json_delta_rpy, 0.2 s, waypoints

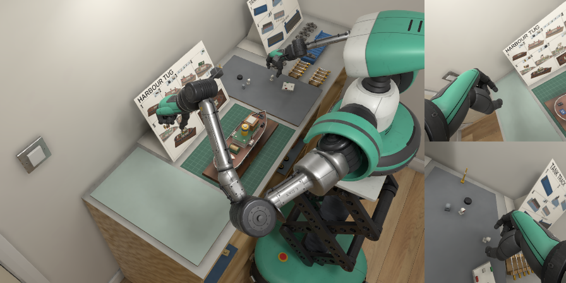R 475 -355 72, 5 -2 -100, 90 -42 5, 32, tips 15 14 124, 15 79 126, 6 43 74, -10 40 66, -21 39 59. L 473 354 365, -1 -1 -100, -100 0 1, 9, tips 15 -30 124, 15 -64 125, 6 -43 74, -10 -40 66, -22 -39 59. Base. Camera -7 900 1155, 35 -53 -77, -84 -55 0

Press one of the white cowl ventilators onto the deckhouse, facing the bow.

{"right": {"position": {"x": 1.4, "y": -5.4, "z": -12.3}, "rotation": {"roll": -0.2, "pitch": -0.6, "yaw": -0.4}, "thumb": {"thumb_x": -0.3, "thumb_y": -0.6, "thumb_z": 0.0}, "index": {"index_x": 0.0, "index_y": -0.4, "index_z": -0.1}, "middle": {"middle_x": 0.0, "middle_y": 0.0, "middle_z": 0.1}, "ring": {"ring_x": 0.0, "ring_y": 0.0, "ring_z": 0.1}, "little": {"little_x": 0.2, "little_y": 0.1, "little_z": 0.0}}, "left": {"position": {"x": 0.0, "y": 0.2, "z": -0.1}, "grip": 0.10, "thumb": {"thumb_x": 0.0, "thumb_y": 0.5, "thumb_z": 0.2}, "index": {"index_x": 0.0, "index_y": -0.4, "index_z": 0.0}, "middle": {"middle_x": -0.1, "middle_y": -0.1, "middle_z": 0.2}, "ring": {"ring_x": -0.1, "ring_y": -0.2, "ring_z": -0.7}, "little": {"little_x": 0.3, "little_y": 0.0, "little_z": -0.2}}}
